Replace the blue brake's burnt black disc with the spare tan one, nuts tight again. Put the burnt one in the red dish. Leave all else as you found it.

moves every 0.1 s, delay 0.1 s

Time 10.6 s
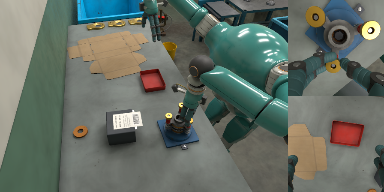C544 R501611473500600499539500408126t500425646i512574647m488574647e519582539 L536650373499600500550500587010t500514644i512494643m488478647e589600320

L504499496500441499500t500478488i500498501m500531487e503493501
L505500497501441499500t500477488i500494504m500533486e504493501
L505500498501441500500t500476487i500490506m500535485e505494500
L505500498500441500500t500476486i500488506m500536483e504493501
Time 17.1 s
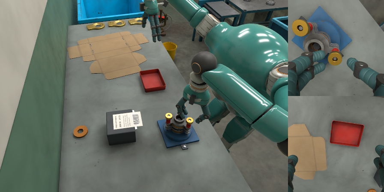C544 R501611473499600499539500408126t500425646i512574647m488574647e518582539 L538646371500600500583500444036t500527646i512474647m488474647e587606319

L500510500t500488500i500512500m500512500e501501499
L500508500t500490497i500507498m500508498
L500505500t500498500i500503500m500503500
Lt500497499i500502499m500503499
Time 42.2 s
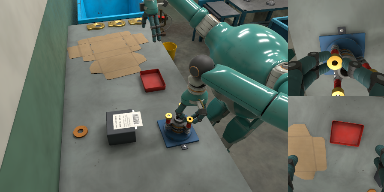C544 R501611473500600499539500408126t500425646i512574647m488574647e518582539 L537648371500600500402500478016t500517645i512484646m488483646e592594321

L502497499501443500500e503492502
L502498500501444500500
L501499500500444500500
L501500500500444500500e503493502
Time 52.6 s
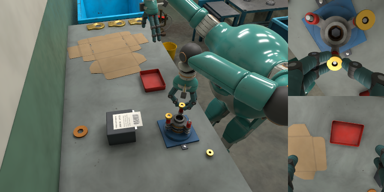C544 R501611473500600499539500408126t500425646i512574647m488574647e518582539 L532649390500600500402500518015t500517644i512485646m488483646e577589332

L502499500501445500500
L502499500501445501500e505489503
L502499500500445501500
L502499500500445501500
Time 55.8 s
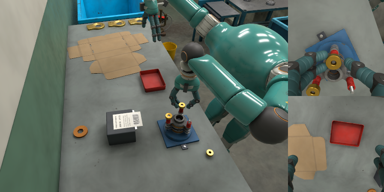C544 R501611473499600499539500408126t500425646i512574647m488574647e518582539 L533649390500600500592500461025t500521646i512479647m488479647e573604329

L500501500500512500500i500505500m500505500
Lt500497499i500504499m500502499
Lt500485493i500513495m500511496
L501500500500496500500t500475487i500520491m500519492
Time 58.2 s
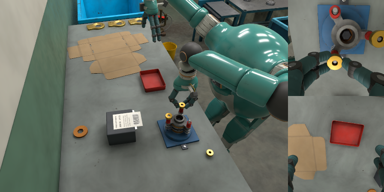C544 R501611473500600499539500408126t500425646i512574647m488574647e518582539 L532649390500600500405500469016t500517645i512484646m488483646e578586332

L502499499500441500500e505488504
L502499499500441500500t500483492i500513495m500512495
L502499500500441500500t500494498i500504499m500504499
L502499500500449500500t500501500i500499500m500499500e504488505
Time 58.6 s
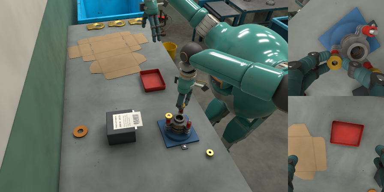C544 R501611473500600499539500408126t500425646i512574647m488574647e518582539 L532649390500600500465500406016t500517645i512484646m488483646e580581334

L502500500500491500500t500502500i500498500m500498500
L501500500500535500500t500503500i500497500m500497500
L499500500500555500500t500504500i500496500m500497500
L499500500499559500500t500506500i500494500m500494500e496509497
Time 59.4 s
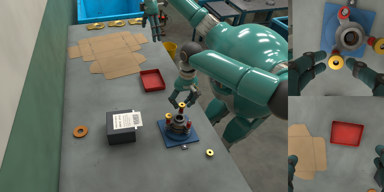C544 R501611473499600499539500408126t500425646i512574647m488574647e518582539 L532649391500600500403500475033t500526646i512476647m488476646e579585333

L501500501499559500500
L500500502499559500500
L500501501499559499500e496509498
L500500500500559499500
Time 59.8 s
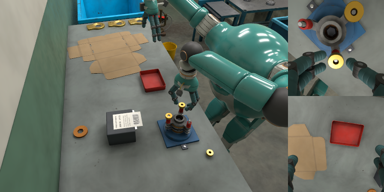C544 R501611473499600499539500408126t500425646i512574647m488574647e519582539 L532649391500600500420500560033t500526646i512476647m488475646e577590331

L501500500500559500500
L501500501500559500500
L501500500499559499500e497507499
L501500500499559499500
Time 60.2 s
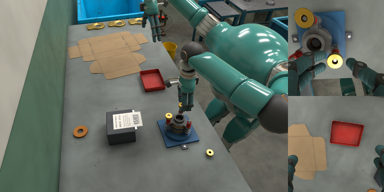C544 R501611473499600499539500408126t500425646i512574647m488574647e519582539 L533649391500600500497500600033t500526646i512476647m488475646e575594330

L501500500500559500500
L501501500500559500500
L501500499499559500500e497508500
L500500499499559500500
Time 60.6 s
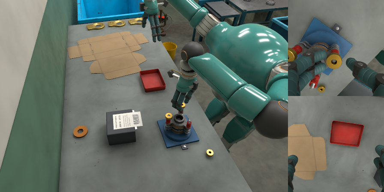C544 R501611473499600499539500408126t500425646i512574647m488574647e519581539 L533649391500600500576500565033t500526646i512476647m488475646e574599329

L500499499500559499500
L500500499500559499500t500496500i500504500m500504500e499507498
L500500499499559500500t500495500i500505500m500505500
L500500499499555500500t500495500i500505500
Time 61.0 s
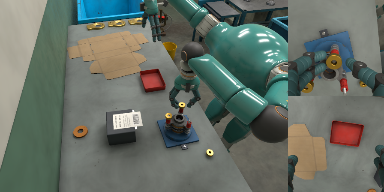C544 R501611473499600499539500408126t500425646i512574647m488574647e518582539 L533649390500600500598500481030t500524646i512477647m488477646e573602329

L500501500500534499500t500495500i500505500m500505500
Lt500495500i500505500m500500501
L500500500500502500500t500498499i500502499m500502499
Lt500492496i500507497m500507497
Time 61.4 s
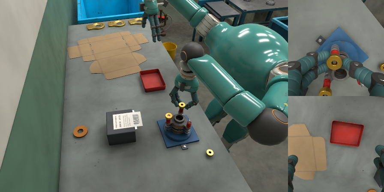C544 R501611473500600499539500408126t500425646i512574647m488574647e518582539 L533649390500600500582500443021t500518646i512481647m488480647e572605329

Lt500485493i500512495m500513495
L501500500500495500500t500482492i500515494m500515494
L501499500500475500500m500514495
Re500500499 L501499501500453500500t500483493i500515495m500515495e503490501
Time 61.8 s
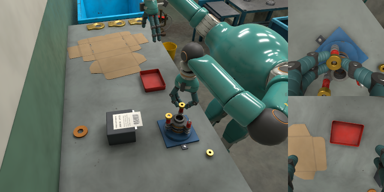C544 R501611473499600499539500408126t500425646i512574647m488574647e519582539 L533649390500600500586500449017t500516644i512483646m488482646e572605329

L500499501500443501500t500483492i500516494m500516494
L500499501500441501500t500481492i500517494m500517494
L500499500501441500500t500481491e504488501
L500499500501441500500
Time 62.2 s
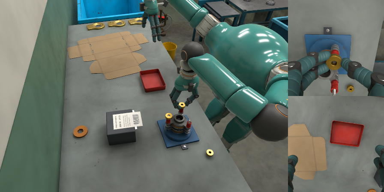C544 R501611473499600499539500408126t500425646i512574647m488574647e519582539 L533649391500600500595500531016t500516644i512483646m488482646e573601329

L500500500500441501500
L500500500500441501500
L500499499501440500500e505488501
L501500499501440500500
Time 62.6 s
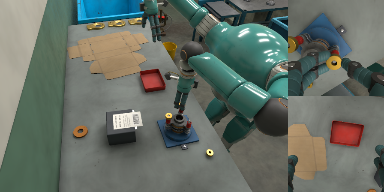C544 R501611473500600499539500408126t500425646i512574647m488574647e519581540 L533649391500600500535500594016t500516644i512483646m488482646e574597330

L501500499500441500500
L501500499500441500500e504489502
L501500499500441501500
L502500499501441501500
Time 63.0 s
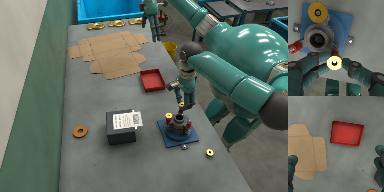C544 R501611473500600499539500408126t500425646i512574647m488574647e519582539 L532649391500600500448500586016t500517644i512484646m488483646e576592331

L502500499501441500500e505490501
L502500499501441500500
L502500500500441500500
L502500500500441500500e504489503
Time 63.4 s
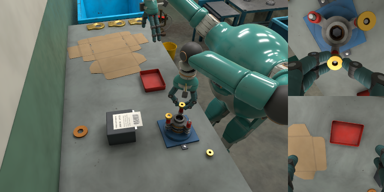C544 R501611473499600499539500408126t500425646i512574647m488574647e519581539 L532649391499600500401499513016t500517644i512484646m488483646e578588332

L502500500501441500500
L502500500501441501500
L502500500500441501500e505488504
L502500500500441500500t500484493i500511496m500511496
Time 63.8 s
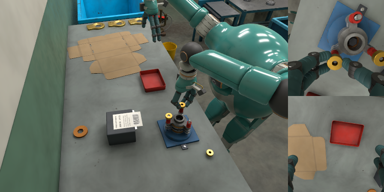C544 R501611473500600499539500408126t500425646i512574647m488574647e519582539 L532649390499600500428499431016t500517644i512484646m488483646e579584333

L502500500501441500500t500495498i500504499m500504499
L502500500501449500500t500501500i500499500m500499500e505489504
L501500500500491500500t500502500i500498500m500498500
L500501500499535500500t500503500i500497500m500497500
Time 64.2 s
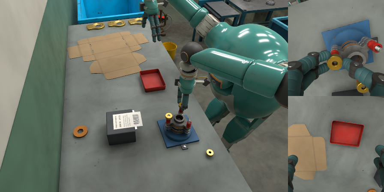C544 R501611473499600499539500408126t500425646i512574647m488574647e519582539 L533648390500600500494500400019t500519645i512483646m488481646e581579335

L500501500499555500500t500504500i500496500m500496500
L499500500500559499500t500505500i500494500m500495500e496510496
L499500501500559499500t500505500
L499500502500559500500t500503500
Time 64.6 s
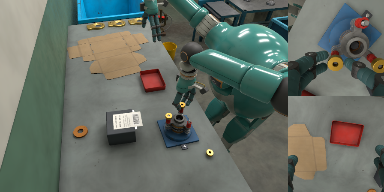C544 R501611473499600499539500408126t500425646i512574647m488574647e519582539 L532649390500600500424500435029t500524645i512478646m488477646e580583333

L500500501499559500500
L500500501499559500500i500499500e496509498
L500500501499559499500
L500500501499559499500e496509498
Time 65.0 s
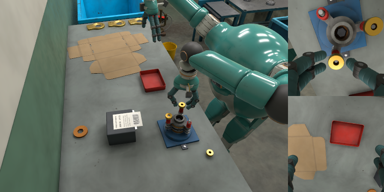C544 R501611473499600499539500408126t500425646i512574647m488574647e519582539 L532649391500600500402500519033t500526645i512476646m488476646e578588332

L500500501500559500500
L501500501500559500500
L501500500499559499500e497508498
L501500500499559499500
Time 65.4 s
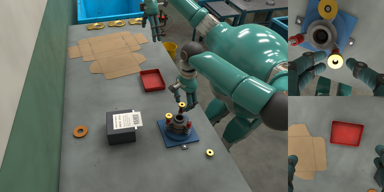C544 R501611473499600499539500408126t500425646i512574647m488574647e519582539 L533649391500600500454500589033t500526645i512476646m488476646e576592331

L501500500500559499500
L501501500500559500500e498509498
L501500500499559500500
L501500500499559500500
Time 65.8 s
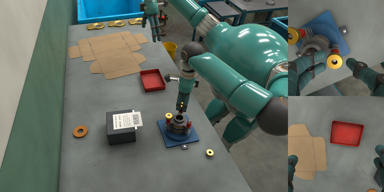C544 R501611473499600499539500408126t500425646i512574647m488574647e519581539 L533649391500600500541500591033t500526645i512476646m488476646e575596330

L501500499500559499500e499509497
L500500499500559499500
L500500499499559500500
L500501499499559500500t500497500i500503500m500503500
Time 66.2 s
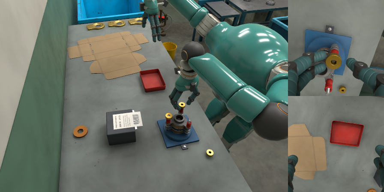C544 R501611473499600499539500408126t500425646i512574647m488574647e519581540 L533649391500600500597500525033t500526645i512476646m488476646e574600329

L500500499499559499500t500490500i500504500m500509500e497507500
L500500499499555499500
L500500500500534500500t500496500i500504500m500504500
L500500500500512500500t500497501i500504501m500498500
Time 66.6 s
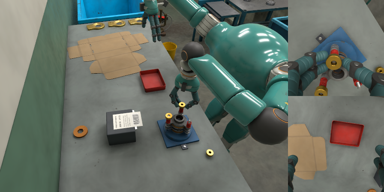C544 R501611473499600499539500408126t500425646i512574647m488574647e519581540 L533649390500600500584500446021t500518645i512479646m488480647e573604329

Lt500501501i500504501
Li500500499m500502500
L500500500500495500500t500492496i500506497m500509497
L500500501500475500500t500487494i500509496m500513496
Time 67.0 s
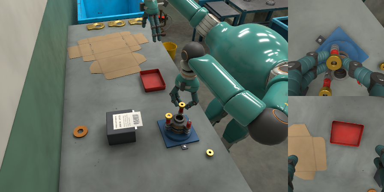C544 R501611473499600499539500408126t500425646i512574647m488574647e519581540 L533649390500600500582500443021t500518646i512481647m488479647e572605329

L501500501501453500500t500489495i500508497m500510497e502491500
L501500501501443500500t500488495i500509497m500512496
L500500501500441500500t500486494i500511496m500514495
L500499500500441500500t500484493i500513496m500516495e503488502
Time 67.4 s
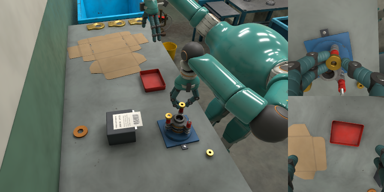C544 R501611473499600499539500408126t500425646i512574647m488574647e519581540 L533649391500600500600500509017t500516644i512482646m488481646e573602329

L500499500500441500500t500482492i500514495m500517494
L500499500501441501500t500480490i500516494m500518493
L500499500500441501500e504489501
L501500499500441500500
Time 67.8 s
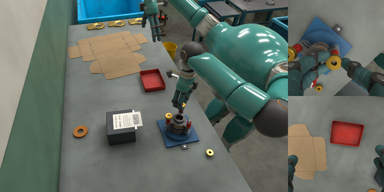C544 R501611473500600499539500408126t500425646i512574647m488574647e519582539 L533649391500600500555500583016t500516644i512483646m488482646e574598330

L501499499500441500500
L501499499501441500500e505489501
L501499499501441500500
L502499499500441500500
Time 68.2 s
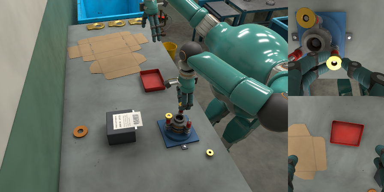C544 R501611473500600499539500408126t500425646i512574647m488574647e519582539 L532649391500600500469500595016t500516644i512483646m488482646e575594331

L502500499500441500500e504490502
L502499499500441500500
L502499499500441500500e505488503
L502499500500441500500
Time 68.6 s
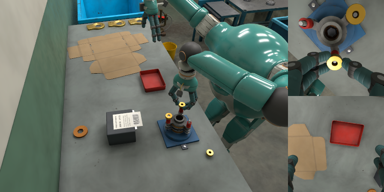C544 R501611473500600499539500408126t500425646i512574647m488574647e519581539 L532649391500600500407500536016t500517645i512484646m488483646e577589331

L503499500500441500500
L503499500500441501500e506487503
L503499500500441501500
L503499500501441500500
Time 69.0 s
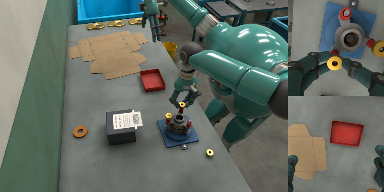C544 R501611473499600499539500408126t500425646i512574647m488574647e519582539 L532649390500600500414500449016t500517645i512484645m488483646e579584333

L502499500501441500500t500484493i500510496m500512496e505489504
L502500500500441500500t500494498i500503499m500504499
L503499501500450500500t500501500i500499500m500499500
L502499501500491500500t500502500i500498500m500498500
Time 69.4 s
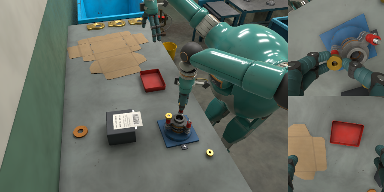C544 R501611473499600499539500408126t500425646i512574647m488574647e519582539 L533648390500600500484500401018t500518645i512483646m488482646e581580334

L500500500500535500500t500503500i500497500m500497500e498505498
L499500500500555500500t500503500i500496500m500496500
L499500501499559499500t500505500i500495501m500495500
L499500501499559499500t500505500i500495501
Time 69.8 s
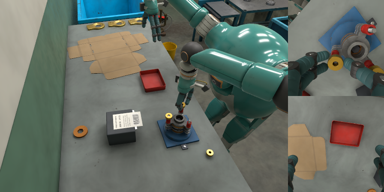C544 R501611473499600499539500408126t500425646i512574647m488574647e519582539 L533648390500600500440500420025t500522645i512480646m488479646e581581334

L499500501500559500500t500503500m500498500e496510497
L500500501500559500500
L500500501500559500500
L500501501500559499500i500499500e496509498
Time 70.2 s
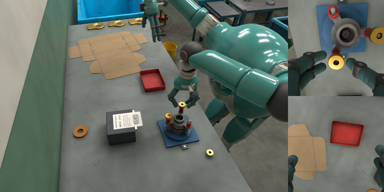C544 R501611473499600499539500408126t500425646i512574647m488574647e519582539 L532648391500600500400500498032t500525645i512476647m488476646e578586332

L500501501499559499500
L501500501500559500500
L501500501500559500500
L501500500500559500500e498507498
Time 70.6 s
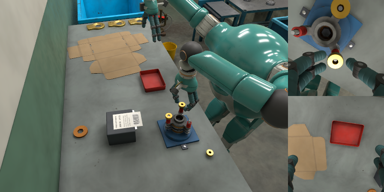C544 R501611473499600499539500408126t500425646i512574647m488574647e519582539 L533648391500600500436500577033t500525645i512476647m488476646e576591331

L501500500500559500500
L501500500500559500500
L501500500499559500500
L501500500499559500500e497508499
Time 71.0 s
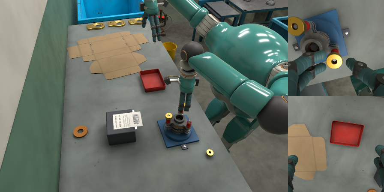C544 R501611473499600499539500408126t500425646i512574647m488574647e519582539 L533648391500600500520500598033t500525645i512476647m488476646e575595330

L501500500500559499500
L500500499500559499500
L500500499500559500500e498508499
L500500499499559500500
